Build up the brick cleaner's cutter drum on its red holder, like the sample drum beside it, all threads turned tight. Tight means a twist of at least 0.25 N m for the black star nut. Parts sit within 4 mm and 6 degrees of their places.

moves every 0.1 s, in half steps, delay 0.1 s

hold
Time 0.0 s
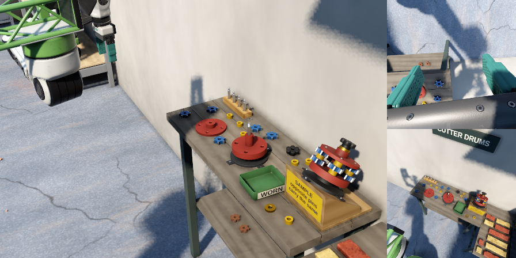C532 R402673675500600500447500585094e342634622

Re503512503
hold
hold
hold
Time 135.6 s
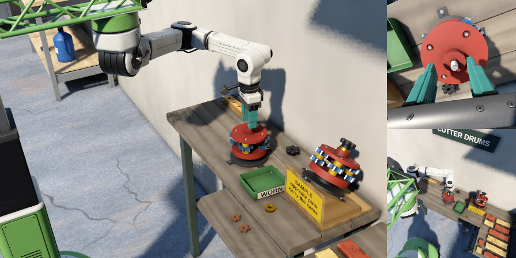C532 R533711599500600500473500596048e479650662

R511518407
R513540401
R513546401
R511548403
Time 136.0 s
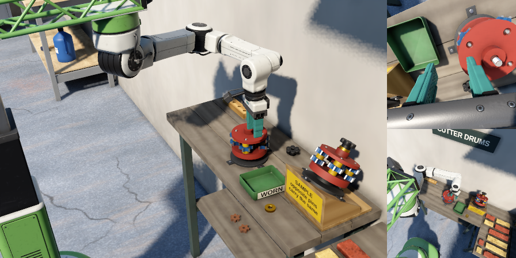C532 R535712580500600500473500596048e494651651

R511548403e557528426
R511546403e553526422
R513546403e548526418
R513548403
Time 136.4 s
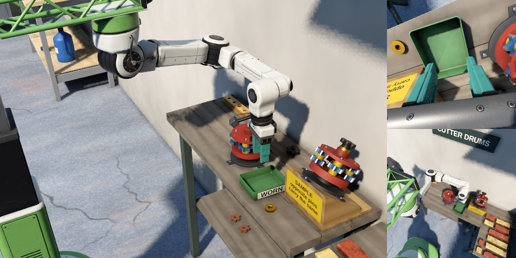C532 R538723559500600500472500596048e506658635

R513548405
R511550407
R510552415
R508552437e514524437
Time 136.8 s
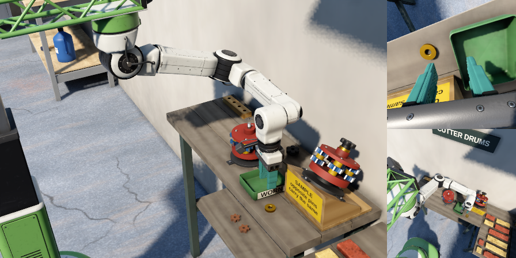C532 R541734538500600500473500596048e514665615

R505548464e505518460
R503530486
hold
hold
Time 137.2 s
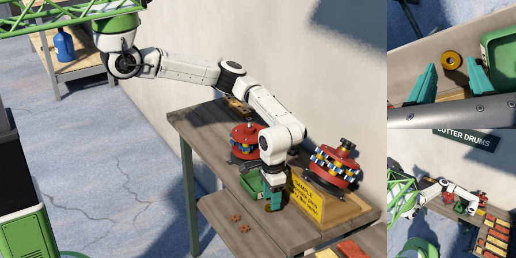C532 R542744529500600500472500596048e516670605

hold
R496508498
R494516496
R494522498500502500500
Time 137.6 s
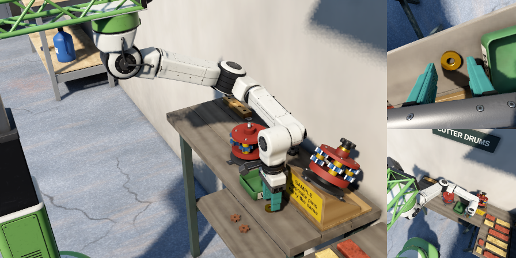C532 R542744528500600500473500596048e516670605

R498522500
R498516500
hold
hold
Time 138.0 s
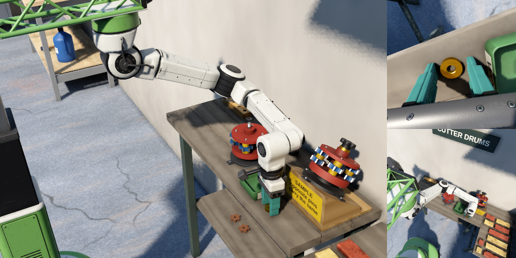C532 R541749528500600500473500596048e515673605

R500498500500500500474
hold
hold
hold
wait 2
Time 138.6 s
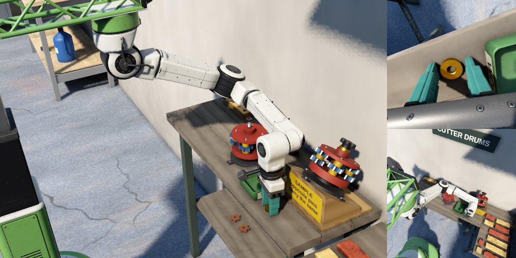C532 R541749528500600500473500596035e515673605

hold
hold
R500494502
R498472506
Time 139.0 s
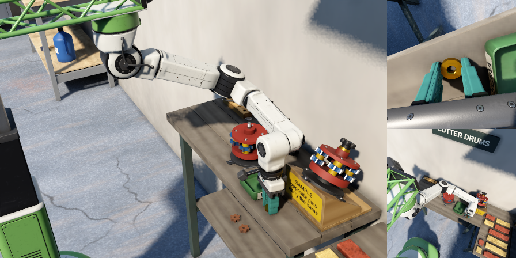C532 R541748528500600500473500596032e515673605

R499446518
R495434542500502500500e501462546
R493436565500504500500e493460567
R490444581500506500500e481466578
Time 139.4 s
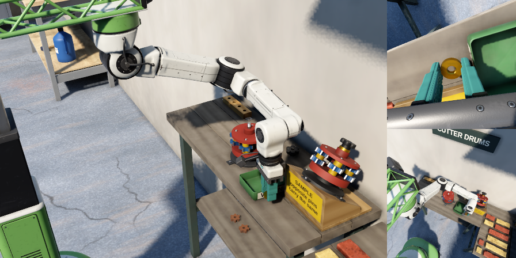C532 R540738535501600500474500597032e515668611

R488452587500506502500e472470582
R488456591500506502500
R490458591500506500500
R490458591502506500500
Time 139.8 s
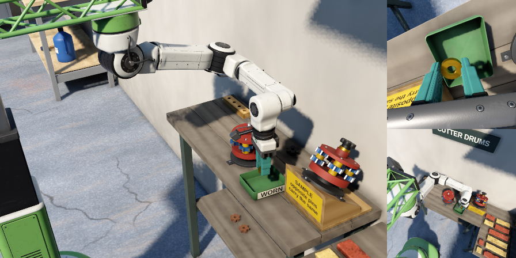C532 R538727554500600499479501598032e509661629

R488458591502506500500e455464573
R488458591500506500500e449464572
R488460591500506502500e445468568
R490460591500506502500e442470562
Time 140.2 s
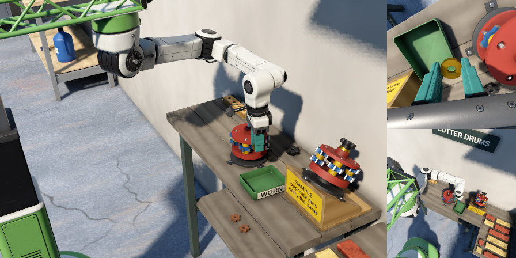C532 R536718574501600500483500599032e499654645

R490458591500506500500e440472556
R488460591500506500500e436472555
R490468589502506500500e437474549
R491492569e450490534
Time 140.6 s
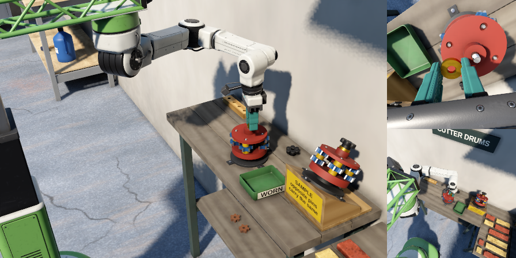C532 R534710594500600500488500599032e485648658

R495514542500504500500e467506518
R497516520e484508507
Re496500502
hold
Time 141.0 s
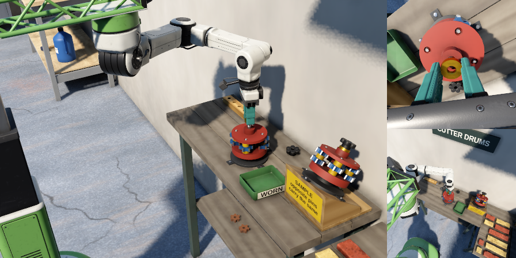C532 R533711602500600500491500600032e477648663

hold
R500506500
R500514500
R500520500
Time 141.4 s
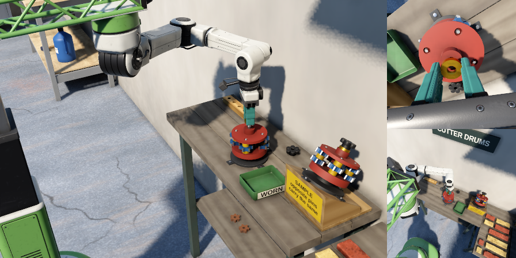C532 R533712602500600500490500600032e477648663

R500522498
R500522500
R500518500500500500510
hold
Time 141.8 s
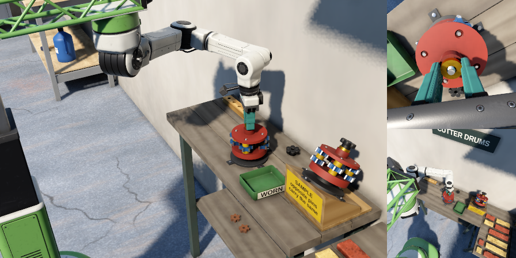C532 R533717602500600500490500600032e477651663

R500504500
hold
hold
hold
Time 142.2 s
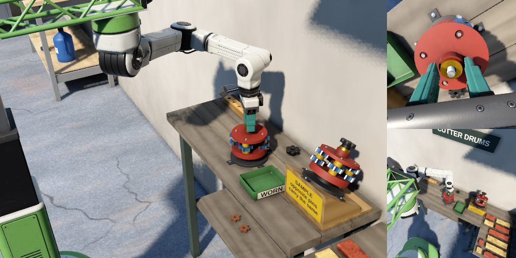C532 R533718602500600500490500600042e477652663

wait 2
R512488499502506496519
R528480502501514492500
R544488503501524488500
R552504502499530484500e508498495
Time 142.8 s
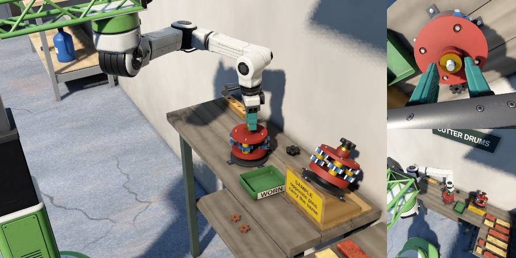C532 R535716602503600500495500600045e478650663

R556512502499532484500e508502495
R556514502499532482500e504512496
R558514500497532482500e502518496
R558514500495532482500e504518494
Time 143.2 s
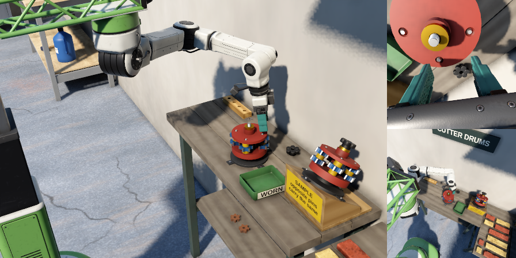C532 R547718603515599498519500598061e480651661

R556516500495532484500e504518494
R556516500493532484500
R556522498493532482500
R554530498491530483500
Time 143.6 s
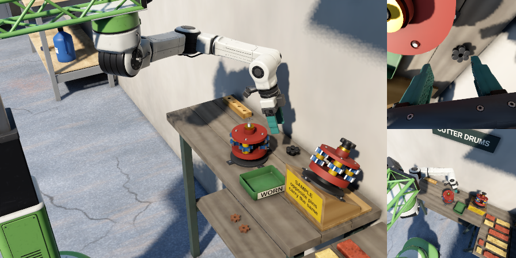C532 R560721603524596488542500591061e481656660

R550546498491528487500
R542560499493526488500
R528564498495518492500e503546480
R512554499498508496500e501532486
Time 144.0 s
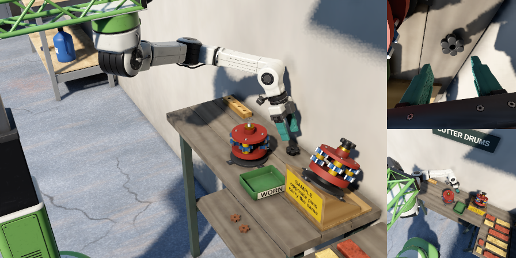C532 R571731602530592477560500580061e481666656

R504532500e498516494
R500512500500500498500
hold
hold
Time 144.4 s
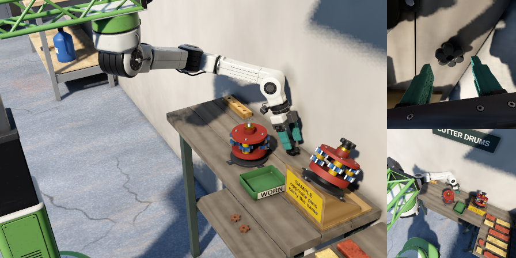C532 R573739602531591474563500577061e482671654

R500512500
R498526502500502500500
R498530500
R498526500
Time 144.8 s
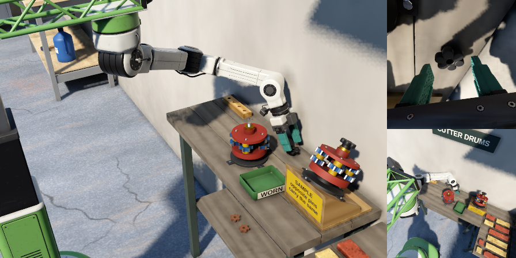C532 R573742602531591474564500577061e481672653

R500516500
hold
hold
R500500500500500500473
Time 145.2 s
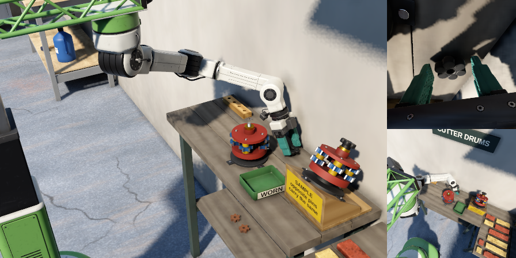C532 R573746603531591474564500577061e481675652

hold
hold
hold
hold
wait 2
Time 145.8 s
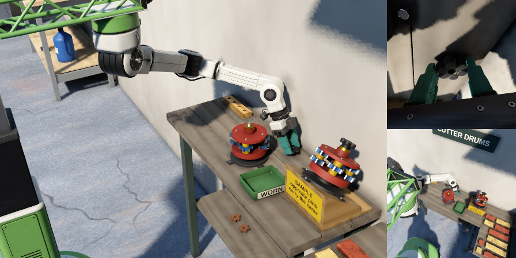C532 R573746603531591474564500577046e481675652

hold
R498494498
R498470498
R498442500e501466516
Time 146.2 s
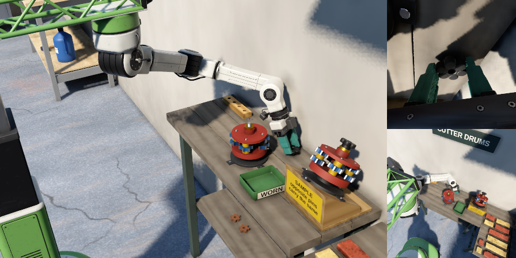C532 R572745602531591474564500577045e481674652

R492420501e498452524
R484408499e494448527
R470406500500498500500e482448531
R456412499500496500500
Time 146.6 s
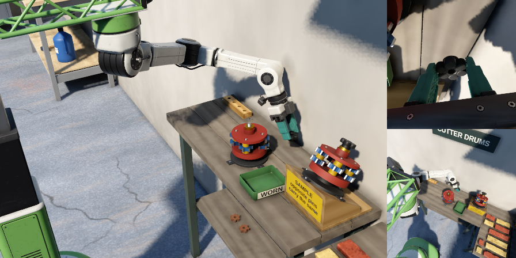C532 R570727602532591474564499577045e480665657

R438428498498496502500
R424442497498496502500
R416452498500494500500e442472534
R412458498500494500500e438472532
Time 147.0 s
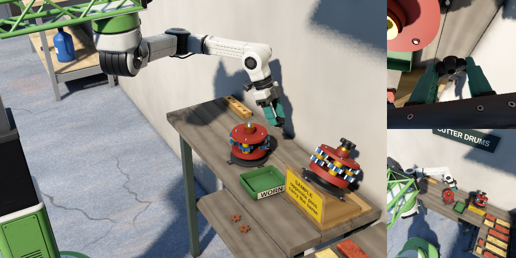C532 R556712602533591475561500579045e472657665

R408466499500494502500e436478529
R412474498500494502500e438482524
R432494497498494500500
R456514497
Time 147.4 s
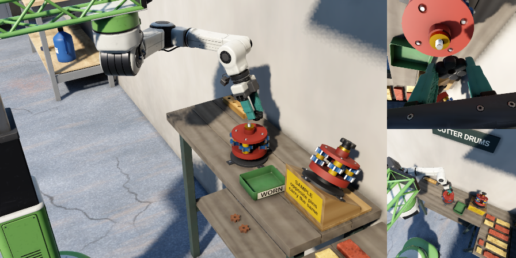C532 R537706602534591477557499582045e458652671

R480516499
hold
hold
R500500498
hold
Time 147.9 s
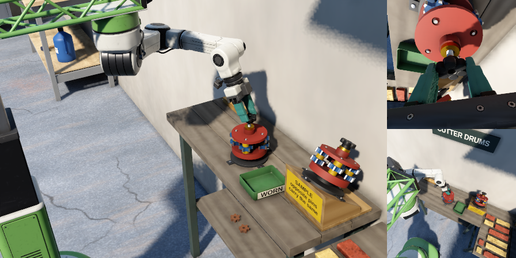C532 R533708602534591477556500583045e453654672

R500504498
R502508498
R502510500
R500510500
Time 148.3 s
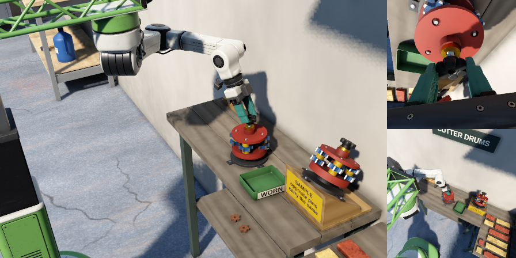C532 R533709601534591477556500583045e453655672

R498510500
R498514500502500502515
hold
hold
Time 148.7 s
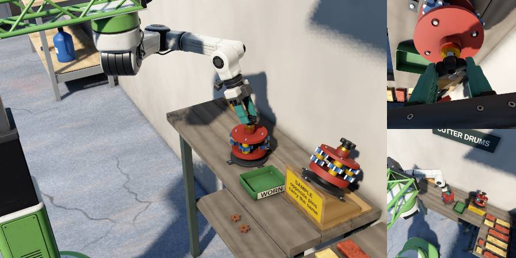C532 R533710602534591477556500583045e453655672

hold
R500500500
hold
hold
hold
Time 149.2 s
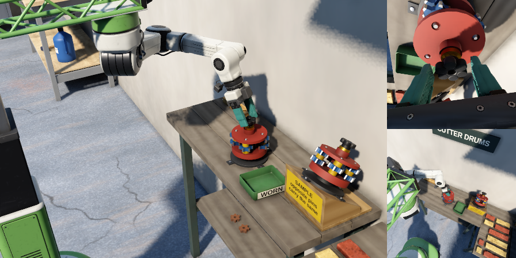C532 R533712602533592477556500583060e453656671

R500500500509496511500
R500502500516494525500
R500502500520494531500
R498500502520494533500
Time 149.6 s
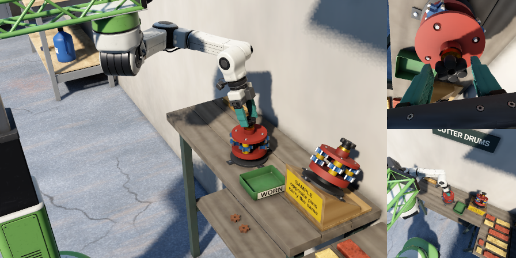C532 R533712602523596485554500584060e460652670

R498500500520494533500e578458472
R498500500518488529500
R500498500509458519500
R500500500503424508500
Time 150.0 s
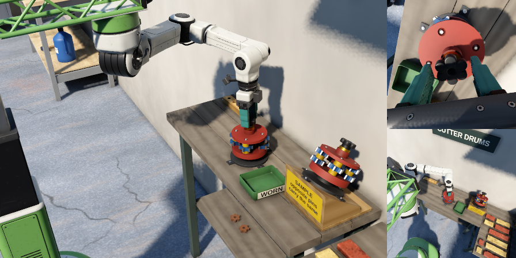C532 R533712602501600500546500589060e477644664

R498500500500408500500e500510498
R500500500500406498500
R500500500500406500500e498508500
R500500500500406500500
